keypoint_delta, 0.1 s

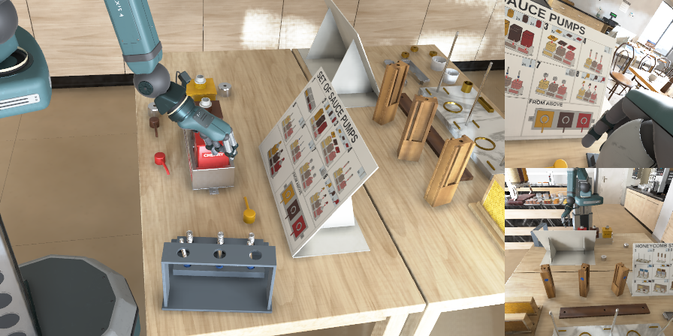R -18 742 939, 24 96 18, 86 -12 -49, 17, tips 15 25 124, 15 69 126, 7 44 74. Base. Camera 1723, 4 64 77, 100 -7 0

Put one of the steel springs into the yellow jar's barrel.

R486505457476505482484507478t500500500i500501500m500500500 B500500500
